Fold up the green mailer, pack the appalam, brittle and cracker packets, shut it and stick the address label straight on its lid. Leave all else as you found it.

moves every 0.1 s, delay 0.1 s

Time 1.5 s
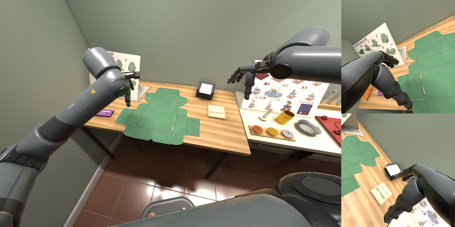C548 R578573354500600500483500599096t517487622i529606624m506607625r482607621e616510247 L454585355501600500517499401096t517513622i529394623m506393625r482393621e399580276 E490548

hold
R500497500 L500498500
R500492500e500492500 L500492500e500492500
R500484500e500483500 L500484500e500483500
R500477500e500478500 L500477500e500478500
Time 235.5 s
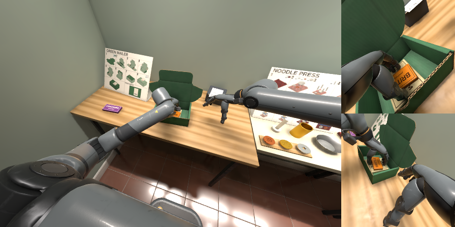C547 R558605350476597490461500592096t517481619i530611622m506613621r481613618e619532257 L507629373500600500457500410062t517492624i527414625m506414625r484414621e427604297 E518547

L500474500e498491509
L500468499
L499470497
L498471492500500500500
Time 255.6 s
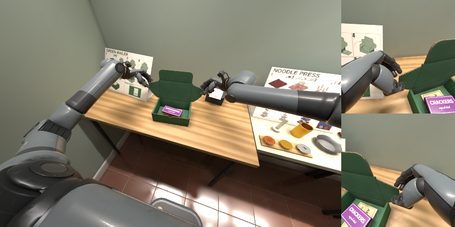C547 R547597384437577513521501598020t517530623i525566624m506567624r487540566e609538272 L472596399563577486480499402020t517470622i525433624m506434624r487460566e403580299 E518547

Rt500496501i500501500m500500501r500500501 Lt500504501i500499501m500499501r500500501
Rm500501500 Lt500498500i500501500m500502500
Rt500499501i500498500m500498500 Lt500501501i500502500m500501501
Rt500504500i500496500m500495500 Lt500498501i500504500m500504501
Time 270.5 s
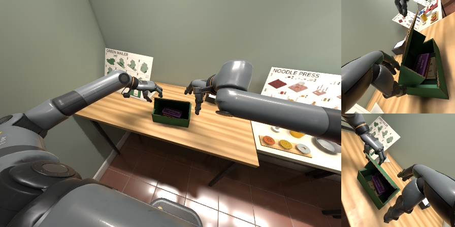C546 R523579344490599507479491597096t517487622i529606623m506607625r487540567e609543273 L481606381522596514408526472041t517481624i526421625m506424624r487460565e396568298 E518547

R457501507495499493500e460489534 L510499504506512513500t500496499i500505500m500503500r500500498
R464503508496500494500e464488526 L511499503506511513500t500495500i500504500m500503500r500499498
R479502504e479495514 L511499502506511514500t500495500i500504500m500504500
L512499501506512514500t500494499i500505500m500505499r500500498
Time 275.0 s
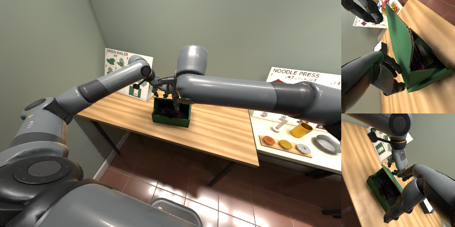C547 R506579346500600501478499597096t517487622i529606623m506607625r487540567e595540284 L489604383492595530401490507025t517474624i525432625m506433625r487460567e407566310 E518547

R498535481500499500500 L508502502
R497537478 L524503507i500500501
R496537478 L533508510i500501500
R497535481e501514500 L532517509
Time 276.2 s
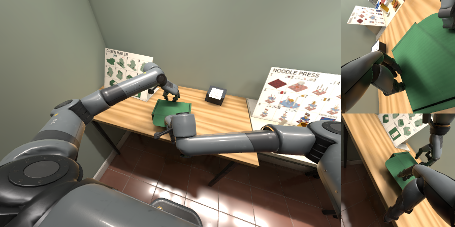C546 R503622330500600502477498597096t517487622i529606623m506608624r487540567e596562283 L503614387492595530401490507024t517474624i525434624m506433625r487459567e419572316 E518547

R499525491e498513498 Li500498501
R499520495
R500514498 L499501502
R501507501m500503500 L500496505
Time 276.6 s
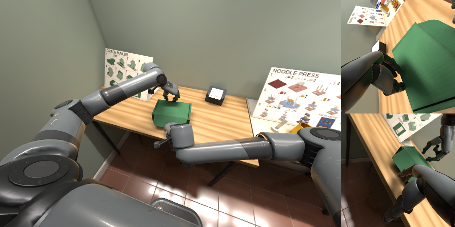C546 R502629327500600501476499597096t517487622i529606623m506604625r487540567e596566282 L503614387493595530401490507024t517474624i525434625m506433625r487459567e419572316 E518547

L502494513i500498500
R501501501m500503500 L504497523
L504506523i500501500
Rm500502499 L503514513i500501500
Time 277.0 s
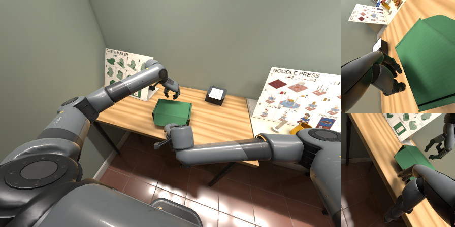C547 R502630326500600501477499597096t517487622i529606623m506607625r487540567e596567281 L504614395492595529401490507025t517474624i525432625m506433625r487459567e425572319 E518547

L500517503
Rm500500499 L498516496
R500495503m500499500 L498511494
R502487508 L499506496
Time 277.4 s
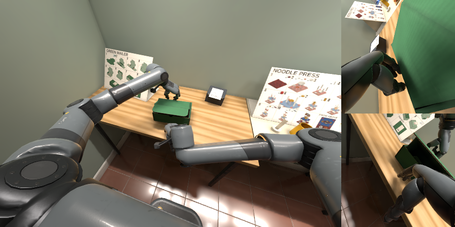C547 R502630327500600500477500597096t517487622i529606623m506608624r487540567e596567281 L505619395493595530401490507024t517474624i525434625m506433625r487459567e426574319 E518547

R503481512 Li500499500
R503479513 L499504499500500501500
R503480513
R503481513e500485503 Li500499500
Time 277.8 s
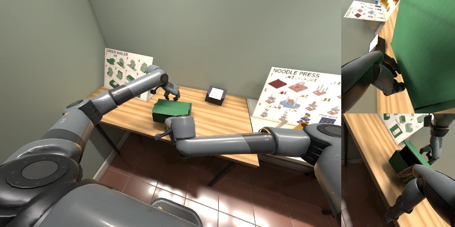C547 R504621332500600500477500597096t517487622i529606623m506607624r487540567e597562282 L504620394492595530401490506024t517474624i525433625m506433625r487459567e425574318 E518547

R503481515 L500501499
R503484518
R504489521
R505496523
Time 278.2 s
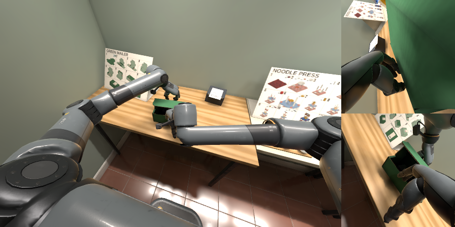C546 R505614338500600501477499597096t517487622i529606623m506607624r487540567e596558283 L504620395492595530401490506025t517474624i525433625m506433625r487459567e425574319 E518547

R505500523
R504501521
R503501514
R501501506
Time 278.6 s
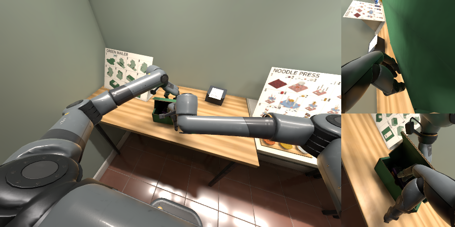C547 R507614347500600500477500597096t517487622i529606623m506607624r487540567e595557284 L504620394492595530401489506025t517474624i525432625m506433625r487459567e425574318 E518547

R499499493
R495497477e504497498 Li500501500
R494494469e506495497
R495492471
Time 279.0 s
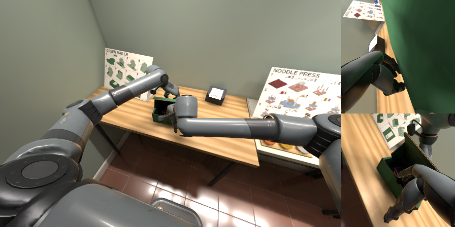C547 R505613342500600500477500597096t517487622i529606623m506607624r487540567e595556284 L504620394492595530401489507024t517474624i525433625m506433625r487459567e425574318 E518547

R496487476
R495480479
R496481485e500480502
R498490493e498467502 Le499496501
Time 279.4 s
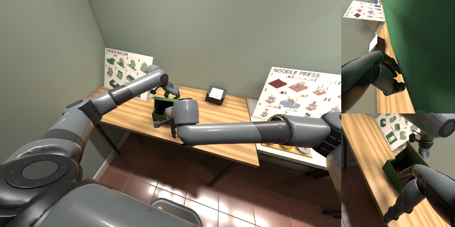C547 R503607332500600500477499597096t517487622i529606623m506607624r487540567e597554283 L504620394492595530401489506024t517474624i525433625m506433625r487459567e425574318 E518547

Re495460502
R500500500e492457501
Re491458499
Re488460498
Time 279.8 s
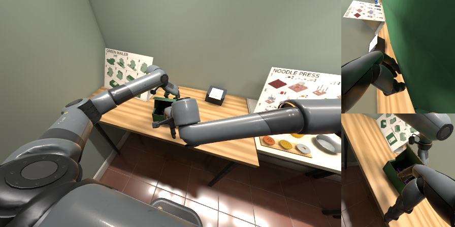C547 R503606331500600500477500597096t517487622i529606623m506607624r487540567e596538284 L504620394492595530401489506024t517474624i525433625m506433625r487459567e425573319 E518547

R500500500e485461497
R500501499e482462496
Re480463495
Re478465494
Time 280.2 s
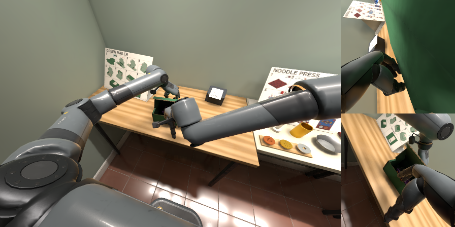C547 R503606331500600500477500597096t517487622i529606623m506607624r487540567e589521282 L504620394492595530401489506024t517474624i525433625m506433625r487459567e425573319 E518547

R501492502t500511502i500496501m500495500e480466490
R502473506i499490501m500490500e489468484 L500500500
R503462511t500509501m500488500
R503469514500501499500t500505500i500495500m500495500
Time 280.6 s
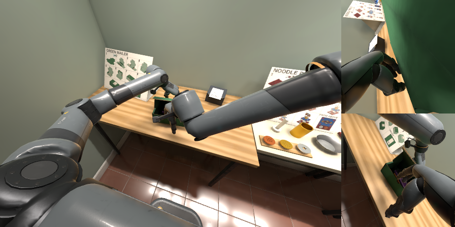C547 R504598333499600501477499597085t517497624i528598625m506600624r487540567e582506278 L504620394492595530401489506024t517474624i525433625m506433625r487459567e425573318 E518547

R504479522500502499500i500496500m500495500
R505483534500503500500t500505500i500496500r500500499
R504486543500504500500t500511501i499493501m500494500r500500497e488500506
R503497547502505499500t499500500i500499500m500506499r500499500e482507513 Li500499500
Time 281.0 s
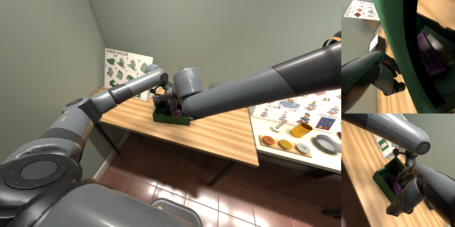C546 R505588344499600502480498598069t517503624i528593625m506583625r487540566e581502275 L504619396491595529401489506024t517474624i525434625m506433625r487459567e425573319 E518547

R500512548502504498500t500496500m500516500r500500501e481516519
R495516541501502499500m500511499e482518519 Li500498500
R496508532502502500500
R500500521502501500500m500510498 Li500498500
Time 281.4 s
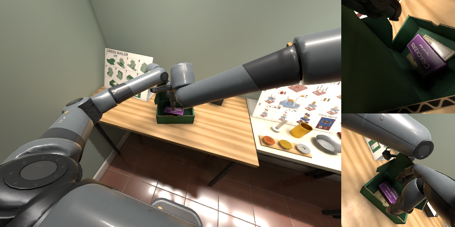C546 R505592360501600506485495599073t517501624i528592625m506590625r487540567e574506281 L504618396492595530401490505024t517474624i525433624m506433625r487459567e426573319 E518547

hold
Rm500510498
hold
Rm500511498
